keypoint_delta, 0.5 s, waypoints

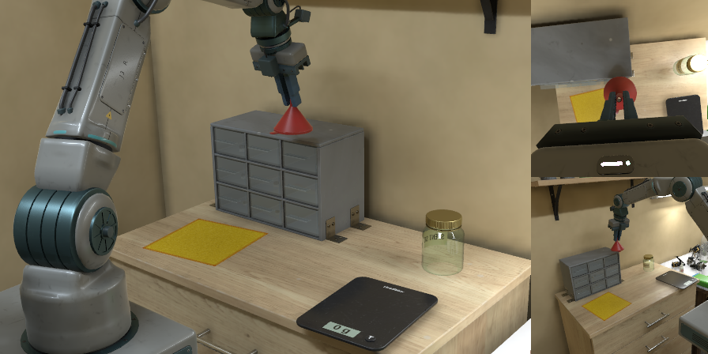R 39 337 1536, 22 94 25, 74 0 -67, 12. Camera 656, -1 31 95, 100 4 0

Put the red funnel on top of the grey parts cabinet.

R534505596503499499497500505
